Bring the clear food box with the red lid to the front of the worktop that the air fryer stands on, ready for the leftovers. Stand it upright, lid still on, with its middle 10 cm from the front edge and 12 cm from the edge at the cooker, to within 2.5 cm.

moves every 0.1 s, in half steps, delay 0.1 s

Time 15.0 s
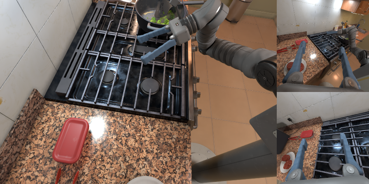C559 R510609363415550482492523597124e600643412 L567569261438529573575497566124e610607152

hold
R494502495497502497500
R487506485493508493500
R475510471487514488500
R465514459482520484500
R456518448477524478500
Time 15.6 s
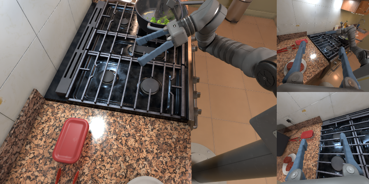C559 R507610360417552483498528596124e599639414 L567569261438529573575497566124e610607152

R450520442474528475500
R446522438472530474500
R444522437472532474500
R444524437471532473500
R446524438471532473500
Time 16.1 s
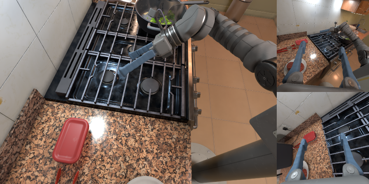C559 R496614348424564489523543587124e588612419 L567569261438529572575497566124e610607152

R447524437469530474500
R446524435469530474500
R446526435469530474500
R444526434471530473500e439384421
R445528432469530471500
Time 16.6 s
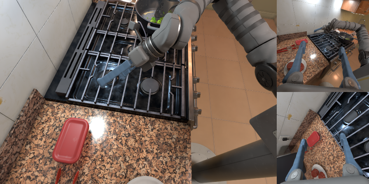C559 R484620334436576491553552566124e574569408 L567569261438529572575497566124e610607152

R447526431468530473500
R447528431469530474500
R448528432469530474500
R447532434469530474500
R447532434469532474500
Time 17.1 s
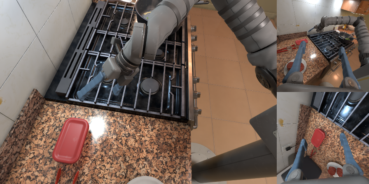C559 R473626320450585486576551540124e561558391 L567569261437529572575497566124e610607152

R447536437469532474500
R448536435469532474500
R448540438471530473500
R450542439472530474500
R454544443471530475500
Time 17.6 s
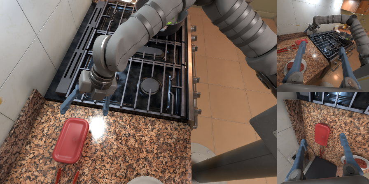C559 R463633309462590478590542514124e552558378 L567569261438529572575497566124e610607152

R459546448472528477500
R466544457475526480500
R473542464480520484500
R482534475484516488500
R490524485488510492500
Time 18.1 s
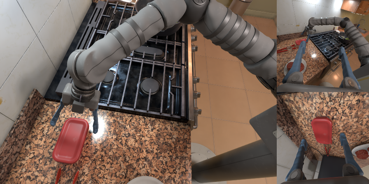C559 R455643299472590468596526490124e542567365 L567569261438529572575497566124e610607152

R493514493494506495500
hold
hold
hold
R500504500500500503500
R497520497500500508500
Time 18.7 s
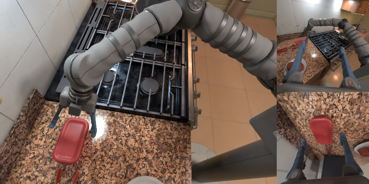C559 R454645298473590466596524486124e541569364 L567569261438529573575497566124e610607152

R491540495500500514500
R486562489502500516500
R481572485502498516500
R480572481e483524471
R480562481e484512455
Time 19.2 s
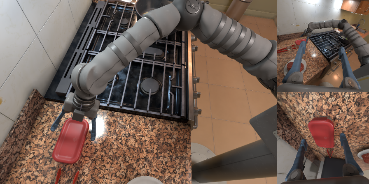C559 R452655296465588467594532487124e539572363 L567569261438529573575497566124e610607152

R481546485e487500452
R487532488e490494458
R491518495
hold
hold
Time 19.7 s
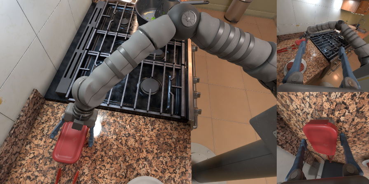C559 R449663293464587467593534488124e537572355 L567569261438529573575497566124e610607152

R500500500500500500467
hold
hold
hold
hold
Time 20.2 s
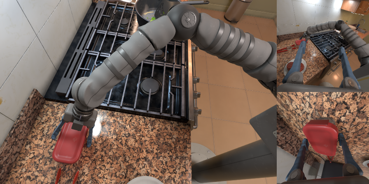C559 R449663293464587467593534487101e537572355 L567569261438529573575497566124e610607152

hold
hold
R500500500500500500492
hold
hold
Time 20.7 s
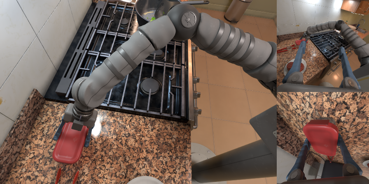C559 R449663293464587467593534488096e537572355 L567569261438529573575497566124e610607152

R506480500
R514460500e511480521
R541440500500498500500e524456539
R569434499500494500500
R602442500500484500500
R624454499500476500500
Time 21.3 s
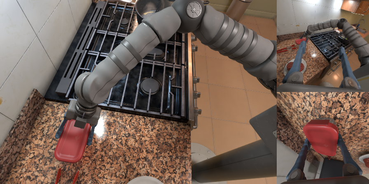C559 R456654293464587466593535489096e542564363 L567569261438529573575497566124e610607152

R639470498500470500500
R643480497500468497500
R646488497500468497500
R646494497500468497500
R647498498501468499500
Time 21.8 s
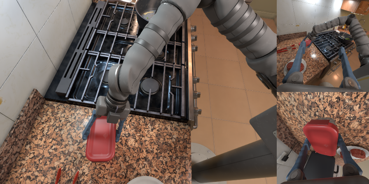C559 R484648292471587460593535508096e553556378 L567569261438529573575497566124e610607152

R647502498501468499500
R647506498500468497500
R647510498500466497500
R646514500500466497500e534504546
R643518500501468499500e531504537
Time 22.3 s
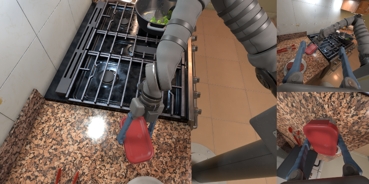C559 R511649292480587455590535526096e560555387 L567569261438529573575497566124e610607152

R632526500501476499500e522500526
R615532501501482499500e512500514
R583538499e501500501
R554538498e493504496
R528528499499498499500e491504495
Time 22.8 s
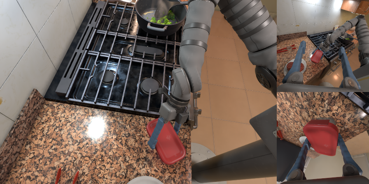C559 R536654292487587453584534541096e564555392 L567569261438529573575497566124e610607152

Re494504497
hold
hold
hold
R497510500
R497520500
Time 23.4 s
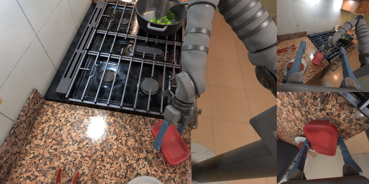C559 R540657292488587452584534542096e563556391 L567569261438529573575497566124e610607152

R499528501
R499526501
R499522501
R499516501
hold
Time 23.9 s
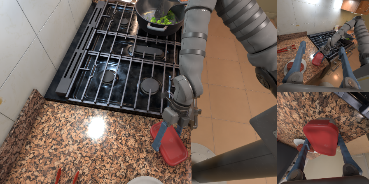C559 R539662292488587452584534542096e560558390 L567569261438529573575497566124e610607152

R500504500
hold
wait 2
R500500500
hold
hold
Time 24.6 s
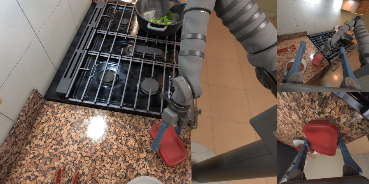C559 R539663292488587452584534542096e560558390 L567569261438529573575497566124e610607152

hold
R500500500500500500527
hold
hold
hold
hold
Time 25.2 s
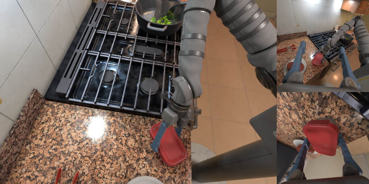C559 R539663292488587452584534542115e560558390 L567569261438529573575497566124e610607152

hold
R500494503
R503480511
R505460521
R508432532
R508410538
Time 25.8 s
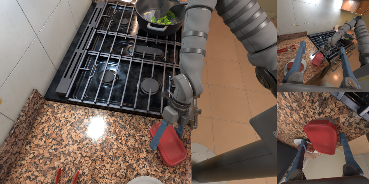C559 R540660293488587452584534542123e563557392 L567569261438529573575497566124e610607152

R510396536
R511396529
R509408520
R506430511
R503458506
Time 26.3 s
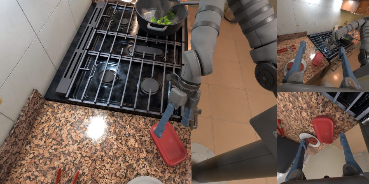C559 R542639300488587452584534541123e580555405 L567569261438529573575497566124e610607152

R500482503
hold
hold
hold
hold
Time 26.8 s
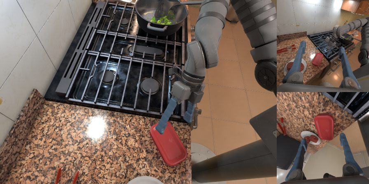C559 R542636301488587452584534542123e581555405 L567569261438529573575497566124e610607152

hold
hold
hold
hold
hold
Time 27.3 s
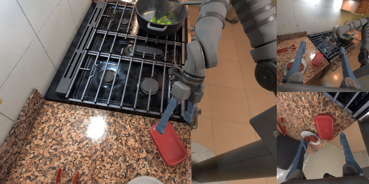C559 R542636301488587452584534542123e581555405 L567569261438529573575497566124e610607152

done
